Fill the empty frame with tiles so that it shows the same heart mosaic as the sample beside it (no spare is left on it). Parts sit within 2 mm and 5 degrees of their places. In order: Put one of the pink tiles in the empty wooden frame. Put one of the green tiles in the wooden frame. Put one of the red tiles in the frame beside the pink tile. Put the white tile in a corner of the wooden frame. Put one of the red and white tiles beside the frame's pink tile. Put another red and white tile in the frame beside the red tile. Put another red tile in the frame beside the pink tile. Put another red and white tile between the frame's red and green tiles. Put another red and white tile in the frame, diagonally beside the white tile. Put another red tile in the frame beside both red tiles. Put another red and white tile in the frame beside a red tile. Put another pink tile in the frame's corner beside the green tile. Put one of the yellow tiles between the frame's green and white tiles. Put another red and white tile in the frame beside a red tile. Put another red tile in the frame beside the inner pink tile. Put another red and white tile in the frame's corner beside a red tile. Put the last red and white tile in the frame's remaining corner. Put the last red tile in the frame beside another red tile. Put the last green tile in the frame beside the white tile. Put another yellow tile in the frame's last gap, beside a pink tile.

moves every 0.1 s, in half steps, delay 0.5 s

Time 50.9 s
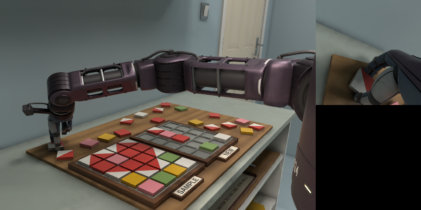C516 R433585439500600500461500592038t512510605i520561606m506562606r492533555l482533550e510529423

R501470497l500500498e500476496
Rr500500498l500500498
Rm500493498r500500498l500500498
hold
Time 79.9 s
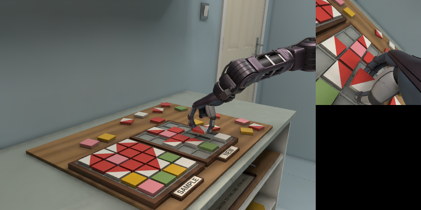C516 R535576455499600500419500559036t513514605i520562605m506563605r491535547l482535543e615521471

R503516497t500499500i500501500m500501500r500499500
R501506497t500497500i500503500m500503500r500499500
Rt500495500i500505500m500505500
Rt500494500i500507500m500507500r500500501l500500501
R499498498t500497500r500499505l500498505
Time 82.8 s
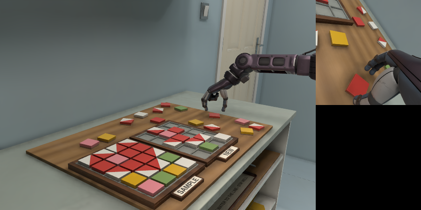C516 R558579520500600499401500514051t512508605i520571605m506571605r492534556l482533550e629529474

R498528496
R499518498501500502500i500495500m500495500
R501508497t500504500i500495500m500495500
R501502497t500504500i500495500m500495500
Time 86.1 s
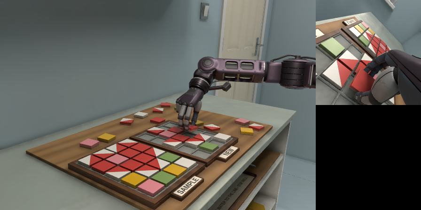C516 R526576462491599488442485420036t512514605i520562605m505562605r492535547l481535542e604534466

hold
R500512500
R500522500502502499500t500510498i500495499m500495499r500501500
R500522500t500503500i500498500m500498500r500501500
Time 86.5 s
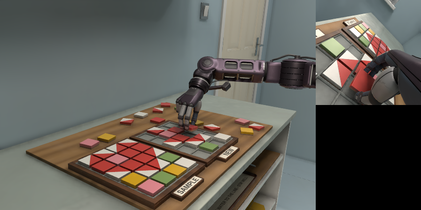C516 R526576462491599488442485420036t512514605i520562605m505562605r492535547l481535542e604534466

R501512497t500499500i500501500m500501500r500499500
R501504497500500500500t500497500i500504500m500503500r500499500
Rt500496500i500505500m500505500
Rt501494500i500507500m500507500r500499503l500499503
Rt501496500
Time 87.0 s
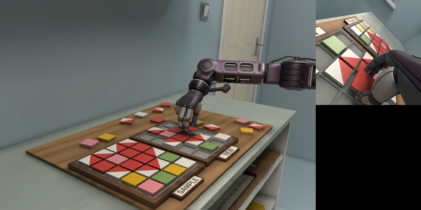C516 R526579462491599488441485420036t512514605i520562605m505562605r492536547l481535542e604536466

Rt500499500r500499506l501499505
R499492498l500499502
R499478498r500500502l500500501
R508470503502504499500r500500502l500500501
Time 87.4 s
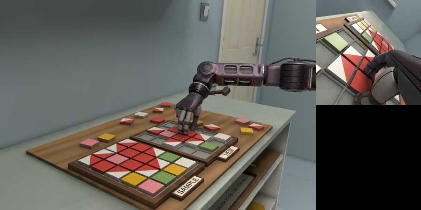C516 R526580462491599488441485420044t512510605i520567605m505567606r492535547l481535543e604536465

R523474518503510497500r500500502l501499503
R542484538505518496500
R560492559508526492500l500500501e570478527
R571502570509530490500l500500501
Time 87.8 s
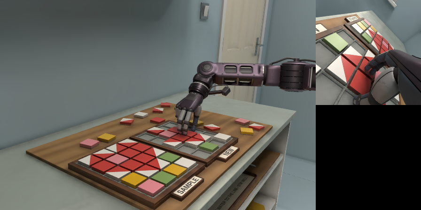C516 R526579462491599488441485420050t512508605i520571605m505571605r492534553l482533547e603535466

R574512571511532489500
R563518562509528490500
R548516547506522493500
R529512527505512496500
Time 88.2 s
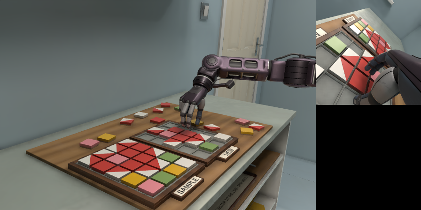C516 R532575468492599492434489426050t512508605i520571605m505571605r492534555l482532550e613532470

hold
hold
R499498498500500500500
hold
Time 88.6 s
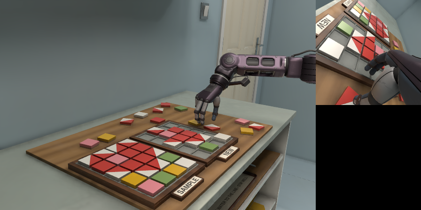C516 R547578483499600499419498441050t512508605i520571605m505571605r492534555l482532550e625531473

R501500497
R498514496
R498526496t500504500i500495500m500495500
R498528496
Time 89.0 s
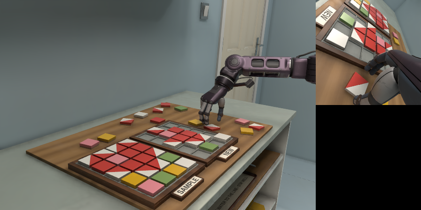C516 R549579485500600500417500444050t512508605i520571605m505571605r492534555l482532550e627531473

R499520498500500500500t500504500i500495500m500495500
R499510498t500504500i500495500m500495500
Rt500504500i500495500m500494500
Rt500504500i500494500m500495500
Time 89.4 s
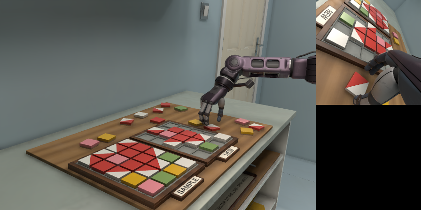C516 R549581485500600500417500444050t512508605i520571605m505571605r492534555l482532550e626533473

Rt500502500i500499500m500499500
Rt501507499i499498499m500498499l500500499
R501488497t501512498i499496499m500496498r500500498l500500498
R501470497t501513498i499494499m500494498l501500498
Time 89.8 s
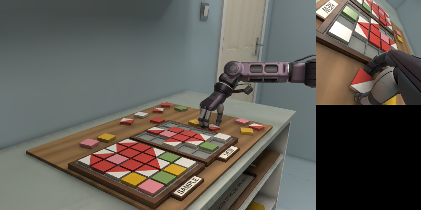C516 R549585485500600500417500444039t512513605i520564606m505564606r492534555l482532550e626534473

R498456496500506500500t501513498i500492499m500493498r500500497l501500498e510474502
R495452493500518500500l501500498e515470504
R491462489500528500500r500500498e515476504
R485476485500534500500i499493499r500500498l500500498e519478503
R481486482500540500500
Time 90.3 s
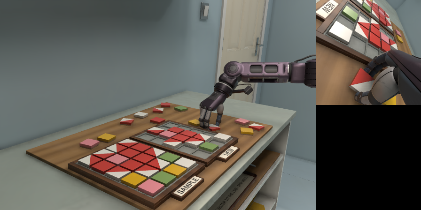C516 R549583485500600500417500444036t513514605i520563605m505563605r492534554l482533549e626533473

R481496482500542500500r499500498l500500498
R481496480500540500500
R481498480500540500500
R481500480500542500500r500501498l500501499
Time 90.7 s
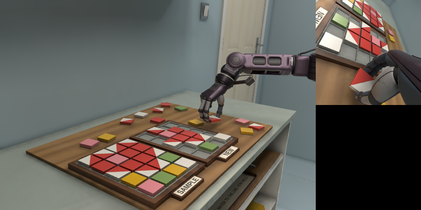C516 R547575484500600500410500456036t513514605i520562605m506562605r492534551l483533547e629527474

R479500481498542501500
R479500481499542503500
R481502480500542500500
R481502480500542500500
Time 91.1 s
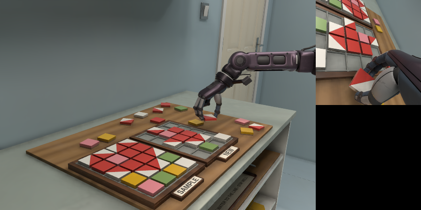C516 R543574480500600500401500484036t513514605i520562606m506562605r492533549l482533545e630524474

R481502480500540500500
R481502480500542500500
R481502482500542500500
R483500486500538500500
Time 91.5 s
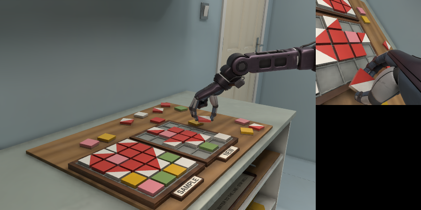C516 R539575477500600500401500514036t513514605i520562606m506562605r492534548l482534544e628521473

R488500488500532500500
R493500490500522500500
hold
hold
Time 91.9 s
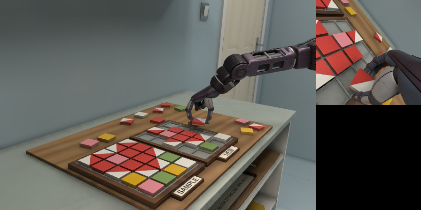C516 R535576473500600500409500542036t513514605i520562606m506562605r492534548l482534544e622520472

hold
hold
R502514499502500499500
R504530498t500510499i499495499m500495499r500501500l500501499
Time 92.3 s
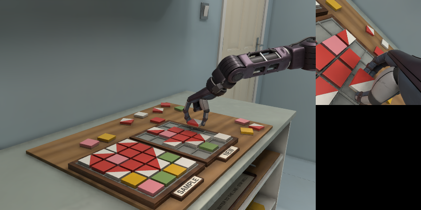C516 R533576471500600499419500559036t513514605i520562606m506562605r492534548l482534544e618520471

R504528498t500503500i500498500m500498500l500501500
R502514499t500499500i500501500m500501500r500499500l500500501
R501504497t500497500i500503500m500503500r500499500l500499500
Rt500496500i500505500m500505500l500499500
Rt500494500i500508500m500507500r500500503l500500501
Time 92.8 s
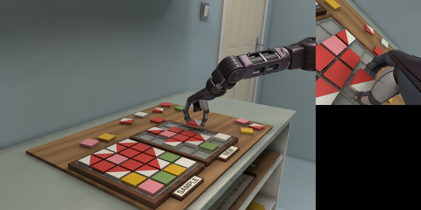C516 R533578472500600500419500559036t513514605i520562606m506562605r492534548l482534544e618522471

Rt500497500i500506500r500499503l500500502
Rr500500506l501499504
R499492498r500501504l500500503
R499478498r500501503l500500503
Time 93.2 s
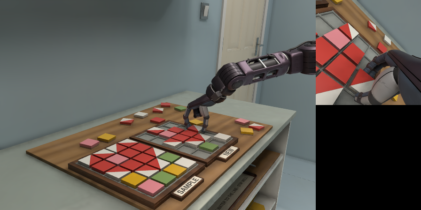C516 R533581472500600500419500559041t512511605i520564606m506564605r492534548l482534544e618523471

R510468504r500500502
R528470514500504500500
R551478533500506500500l501500501
R573490549500510500500e575494512
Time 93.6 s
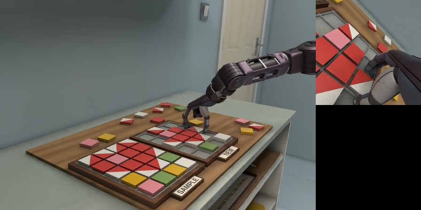C516 R533581472500600500419500559051t512508605i520571606m506570605r492533553l482533547e618523471

R588498558500512500500e585500510
R594498562500512500500e591500505
R595498564500512500500
R595498564500512500500
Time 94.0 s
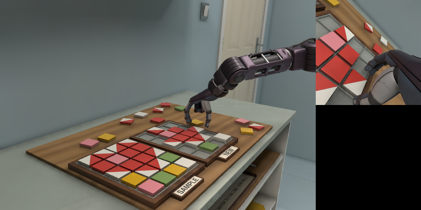C516 R537576474500600500420500560051t512508605i520571606m506571605r492534555l482533549e624521473

R594504562502512499500
R589512560502512499500
R577518552500510500500
R558518538500508500500
